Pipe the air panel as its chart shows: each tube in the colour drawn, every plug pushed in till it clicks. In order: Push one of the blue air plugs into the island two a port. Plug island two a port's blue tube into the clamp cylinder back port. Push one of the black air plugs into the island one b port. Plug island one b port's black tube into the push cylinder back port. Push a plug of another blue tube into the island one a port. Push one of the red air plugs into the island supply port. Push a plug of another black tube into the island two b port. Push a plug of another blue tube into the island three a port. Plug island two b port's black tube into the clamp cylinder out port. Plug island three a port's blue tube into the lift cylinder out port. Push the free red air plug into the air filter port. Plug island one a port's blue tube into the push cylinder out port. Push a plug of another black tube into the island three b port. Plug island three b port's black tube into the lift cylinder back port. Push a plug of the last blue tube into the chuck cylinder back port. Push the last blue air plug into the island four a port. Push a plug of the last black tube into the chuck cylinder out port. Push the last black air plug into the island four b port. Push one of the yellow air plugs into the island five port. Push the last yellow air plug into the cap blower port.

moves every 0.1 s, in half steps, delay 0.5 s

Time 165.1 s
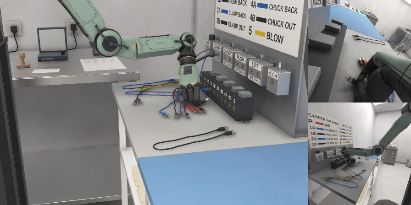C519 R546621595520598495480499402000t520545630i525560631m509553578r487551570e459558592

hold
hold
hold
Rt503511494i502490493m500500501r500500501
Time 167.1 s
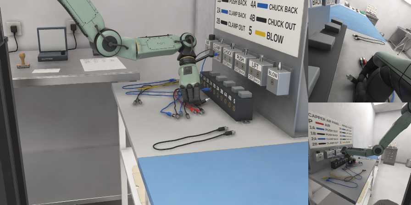C519 R546621595520598495480500402000t520545629i526561630m509553582r486549573e459558592

Rt503505497i501495497m499500501r501500500
Rr500499501
Rm500500502r500499502
Rt502506498
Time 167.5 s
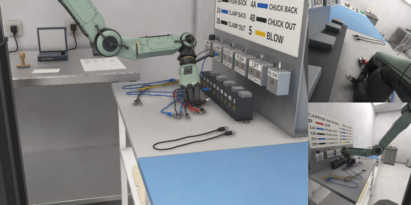C519 R547621595520598496481499402000t520545629i525560630m509553582r486549573e459558592

hold
hold
hold
hold
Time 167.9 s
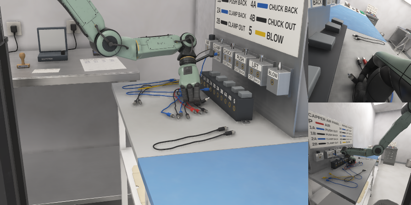C519 R546621595520598496481499402000t521544629i525560630m508553582r487549573e459558592

hold
hold
Ri501494497
Ri501494497m500500501r500500501
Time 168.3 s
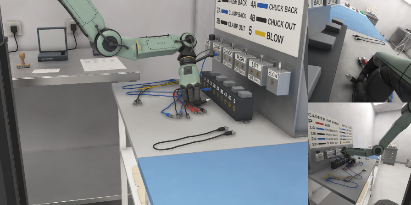C519 R546621595520598496481499402000t521544629i525561630m508553583r486549574e459558592

hold
hold
Rm499500501r500500501
hold
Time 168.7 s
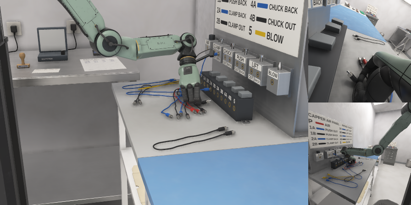C519 R546621595520598495481499402000t522545629i525561631m508553583r486549574e459558592

hold
Rm500500501
hold
hold
